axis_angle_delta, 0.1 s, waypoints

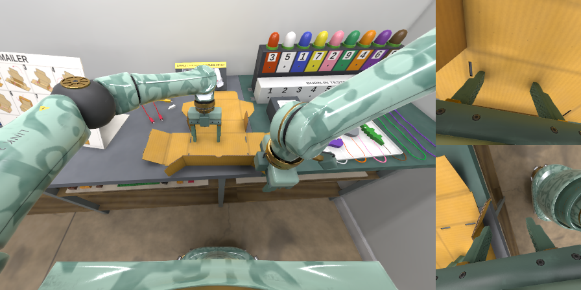R 344 -129 91, 7 0 -100, -100 -2 -7, 60. L 533 43 17, -30 0 -95, -1 -100 0, 80. Base. Head 0 54. Camera 177 -1 470, 58 0 -81, 0 -100 0

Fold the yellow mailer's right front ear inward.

right position: -0.5 -1.0 -4.3; rotation: -0.45 -0.87 -0.17 0.5
left position: -0.2 0.1 -0.8; rotation: -0.31 0.88 -0.37 0.7; gripper: 8.0
base: 0.0 0.0 0.0
head: -0.4 -0.1
